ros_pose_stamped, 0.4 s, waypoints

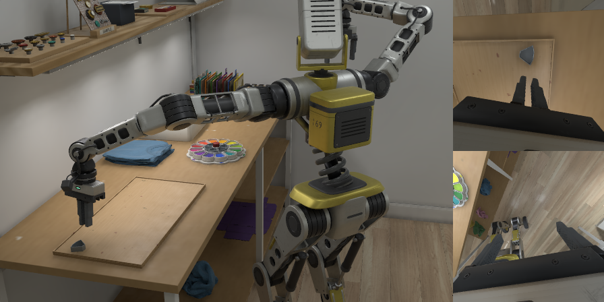R 340 -317 1154, 0 0 -100, 0 -100 0, 110. L 109 756 850, -7 10 -99, 85 52 -1, 12. Base. Camera -1305 1032 1588, 83 -43 -36, -47 -88 -2
right_pose: {position: {x: 0.3404, y: -0.3174, z: 1.1540}, orientation: {x: -1.000, y: 0.000, z: 0.000, w: 0.001}}
right_gripper: {position: 0.1100}
left_pose: {position: {x: 0.1089, y: 0.7558, z: 0.8505}, orientation: {x: -0.489, y: -0.870, z: -0.025, w: 0.054}}
left_gripper: {position: 0.0121}
base: {forward: 0.0000, left: 0.0000, turn_left: 0.000}

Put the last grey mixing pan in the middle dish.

right_pose: {position: {x: 0.3408, y: -0.3169, z: 1.1541}, orientation: {x: -1.000, y: 0.000, z: 0.000, w: 0.000}}
left_pose: {position: {x: 0.0845, y: 0.7966, z: 0.8397}, orientation: {x: -0.444, y: -0.893, z: -0.028, w: 0.058}}
base: {forward: 0.0006, left: 0.0000, turn_left: 0.000}
